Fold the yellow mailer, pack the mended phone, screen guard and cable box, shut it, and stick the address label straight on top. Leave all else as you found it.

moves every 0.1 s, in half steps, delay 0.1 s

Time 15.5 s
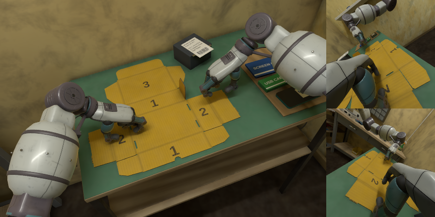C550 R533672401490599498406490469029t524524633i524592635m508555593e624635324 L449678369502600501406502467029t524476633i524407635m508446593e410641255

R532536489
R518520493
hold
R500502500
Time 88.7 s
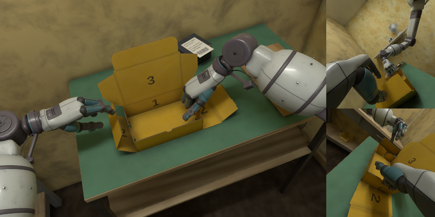C550 R513672393500599514401502487000t584618598i533562589m508562593e621638321 L437649364561570537431570481018t522469652i523416653m509445591e409648239

L486528500504502488500t499505501i499493501
L488528502502502490500
Rm499501504 L490530502502502492500
L490528502502500492500
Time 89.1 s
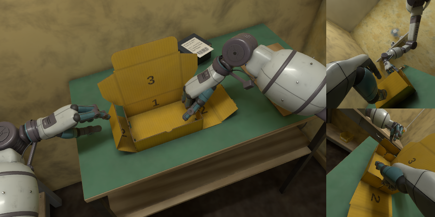C550 R513672393500599514401502487000t584618598i532562589m508562593e621638322 L435653363567563538437576484024t521473653i522411654m509445593e413651239

L494528504502500494500e506506498
L498524506
L500520506
L502520506500500500500
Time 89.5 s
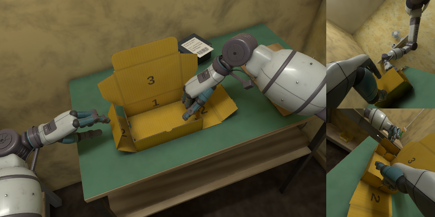C550 R513672393500599514401502487000t584618598i532562590m507562593e621638322 L434657363569560539440579486025t521473653i522411654m509445593e414652239

L502520506
L502520506
L502516506
hold
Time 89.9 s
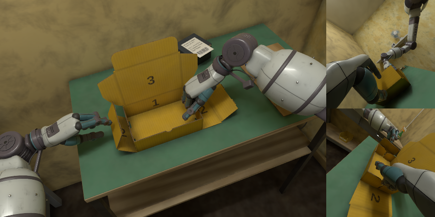C550 R513672393500599514401501487000t584618598i532562590m507562593e621638322 L434660363569560540440579486025t521473653i522411654m509445593e415653239

Ri501501502m501501504
hold
hold
hold
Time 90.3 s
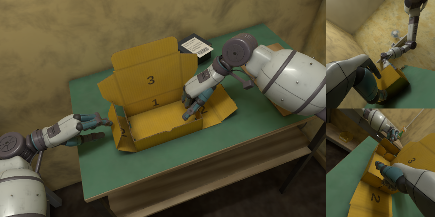C550 R513672393500599514401502487000t584618598i533563591m508562593e621638322 L435661363569560540440579486025t521473653i522411654m509445593e415653239

hold
L500502504
Ri499500501
Ri499499501
hold
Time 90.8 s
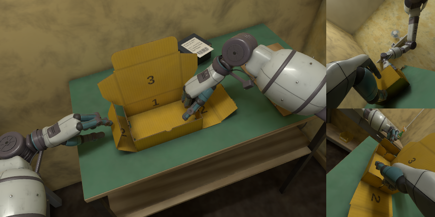C550 R513672393500599513401502487000t584618598i533563590m508562593e621638322 L435660363569560540440579486025t521473653i522411654m509445593e415653239

Rm499501504
hold
Ri500500501
R504536500
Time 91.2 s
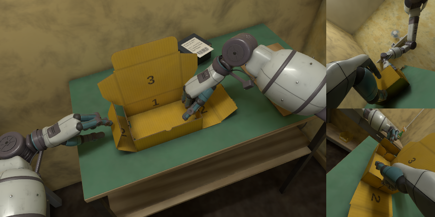C550 R513673393500599514401502487000t584618598i532562591m507562593e621638322 L435660363569560540440579486025t521473653i522411654m509445593e415653239

L502506506
L516518515
L529528523498502500500
L537530523
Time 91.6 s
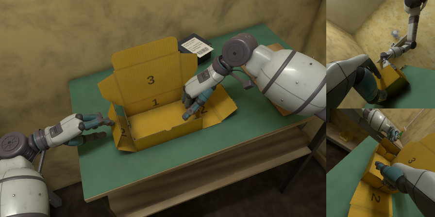C550 R513673393500599514401502488000t584618598i532562591m507562593e621638322 L438663365570560539440579486025t521473653i522411654m509445593e417654241

L535524519i500500501
Ri500501500 L536514515500500500500
Rm501500504 L536500515500500502500
L532490515496498510500
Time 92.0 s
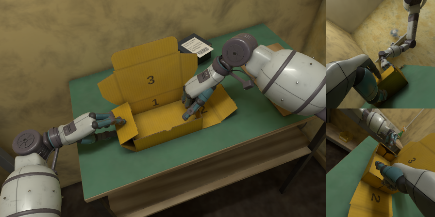C550 R513673393500599514401502487000t584618598i532562590m507562593e621638322 L446665368570560539439578487025t521473653i522410655m509445593e420656243

L532486515491496522500e474484491
L535488517483494537500
Ri500500502 L541490517478492549500
L543492517476492553500i500500499
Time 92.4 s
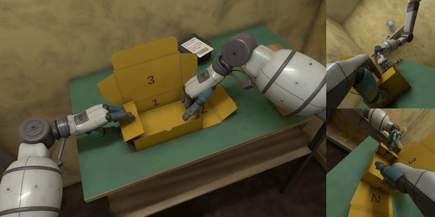C550 R513673393500599514401502487000t584618598i532563589m508561593e621638322 L452663370551579533423559477026t521474653i522410655m509445593e413650242

Ri500499502 L541498517478492553500
Ri500499503 L532506515478490553500
L522514513476490555500t501498501
Rm499501504 L518520511476492553500t502494500i500503500
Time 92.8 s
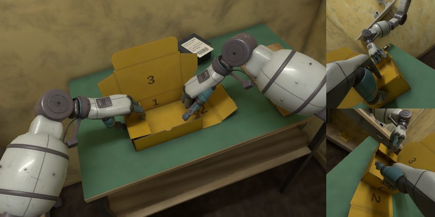C550 R513673393500599514401502487000t584618598i533562590m508561593e621638322 L457664371514597521409520464029t520477653i522410654m509445593e405639249

L516522511478492551500t502491499i500506499m500500497
L510522508481492543500t502490498i501507499m500500496
Ri499501501m500502505 L504520506485494532500t502489498i501507499
L500518504491496518500t502489498m500500497
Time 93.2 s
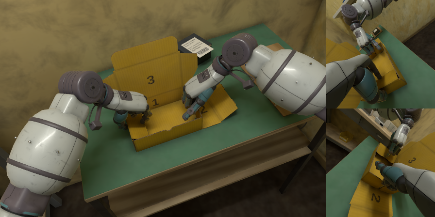C550 R513673393500599514401502487000t584618598i532561591m507561593e621638322 L458667372482598508410487459023t520474653i523415654m509445589e405633259

R502534500 L496518504496496508500t502489498i501506499
R502530500 L494514502498496498500t502489498i501506499m500500498
R504526500 L494512502500498494500t501489499i501507499
R504524500 L494510502502498492500t502489499i501507499m500500499
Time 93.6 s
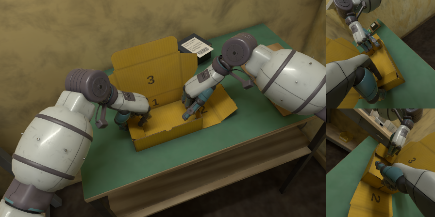C550 R513672393500599513401502488000t584618598i532562590m507562594e621638322 L457668371480598506411485457016t521469652i523419653m509445587e405633259

L494508502502496494500t501489498i501508498m500500499
Rm501500504 L494508502500496496500t501487497i501509498m500500499
Rm501500503 L494510502500496496500t501487497i501509498m500500499
L492512500500494498500t501487497i501509498m500500499
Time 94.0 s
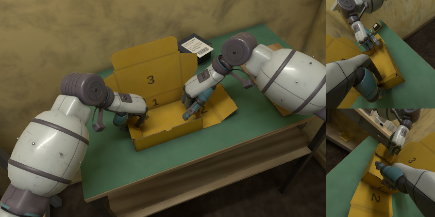C550 R513672393501599513401502487000t584618598i532562590m507562595e621638322 L455669371483598507412488454009t521464651i524424653m509445586e404634257

L492512500500492498500t501487498i501510498m500500499
Ri501500501 L492512502t502488498i502512497m500500499
Rm500501502 Lt503487497i502514496m500500499
L496512504t503486496i502516495m500500499
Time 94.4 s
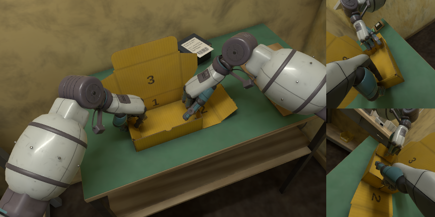C550 R514672393501599513401503487000t584618598i532562590m508562594e621638322 L455669371483598507414489451005t520460652i524423653m509445585e403634255

L496512504500500498500t503485496i503518495m500500499
L494510502504502488500t503484495i503518494m500500499
L492510500509502478500t503482495i503519494m500500499
L490508500511504474500t504481495i503520493m500500499
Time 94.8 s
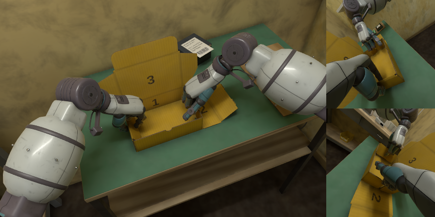C550 R514672393501599513401503487000t584618598i533562590m508562594e621638322 L455669371490599511413497451004t520460651i524425654m509445583e403635252

Rm499500502 L490508500513504474500
L490506502513504474500t504480494i504522492m500499499
L492506502511504476500t504479493i504524491m500499499
L496506504504502490500
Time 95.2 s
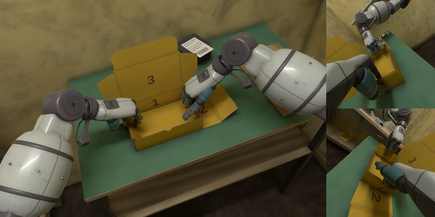C550 R513672393501599513401503488000t584618598i533562590m507562593e621638322 L454668370508598520412516454002t521457651i524425654m509445582e403639245

L500504504498500502500t504478493i504526490m500500499
Ri499500501
Lt504476492i505527489m500500498
L498506504500498500500t504475491i505527488
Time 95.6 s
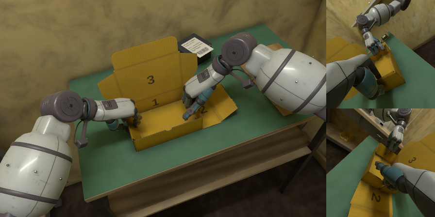C550 R514673393501599513401503488000t584618598i532562590m507562593e621638322 L454668370506598519412515454002t521458652i524426654m509445581e403638245

Lt505474490
Rm501501503 Li504529487
Lt503473490i501531485m500500499
Lt501487496i500515495
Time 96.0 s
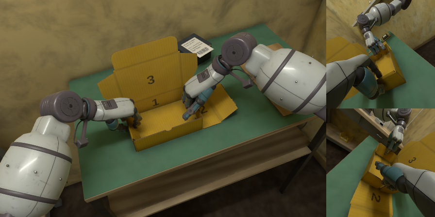C550 R514673393501599513401503488000t584618598i532562590m507561593e621638322 L454668370506598519413515453001t521457652i525427654m509445580e403638245

Rm500502504 Lt502500500i504500500m500500501
L500506506496500508500m500500501
L506510506489498518500i501501500
Ri500501502 L508514506483496527500
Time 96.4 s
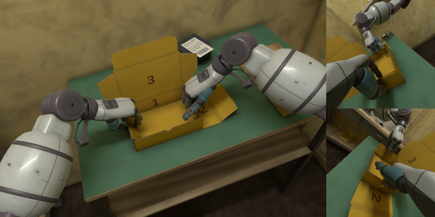C550 R514672393501599513401503488000t584618598i532562590m507562593e621638322 L454668371500599517412508453004t522459652i529424655m509445580e402637247

L508518506481496531500t499501501i496499500m499501513
Ri501501502 L506516506485496526500t500497500i496503499m499501511
L500514504492498514500t500493499i496506498m500500504
Li499506498m500500496
